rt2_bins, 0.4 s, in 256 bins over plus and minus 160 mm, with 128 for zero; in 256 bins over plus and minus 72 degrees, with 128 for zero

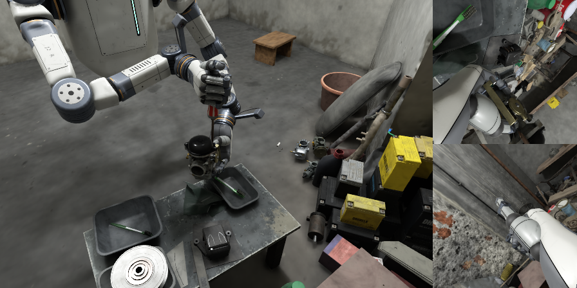R 477 130 632, 74 68 -5, 68 -74 2, 0, tips 66 95 80, 22 43 72, 5 42 73, -11 38 71, -29 46 74. L 440 66 402, 51 -82 25, -30 10 95, 51, tips 12 -12 125, 23 -70 125, 5 -87 126, -17 -84 122, -26 -76 109. Camera 901 -217 916, -64 42 -64, 56 83 -2

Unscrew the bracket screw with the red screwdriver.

0 133 122 124 128 128 112 255 128 128 128 128 128 128 128 128 128 128 128 128 128 128 128 129 129 128 128 127 137 159 128 128 128 128 128 128 128 128 128 128 128 128 128 129 128
